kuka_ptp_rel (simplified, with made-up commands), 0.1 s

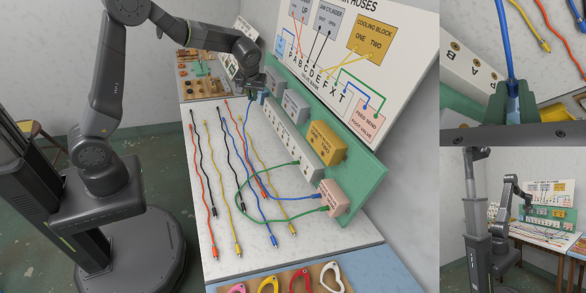R joints -10 36 70 15 53 -46, 673 91 965, 31 27 -91, -74 67 -6, 12. Torso joints 380. Base. Camera 278 -635 1439, 24 70 -68, 94 -33 0

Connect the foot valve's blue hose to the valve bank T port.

PTP_REL {A1 1.73, A2 -1.41, A3 1.01, A4 -0.57, A5 0.20, A6 1.20}
GRIP(0.1)
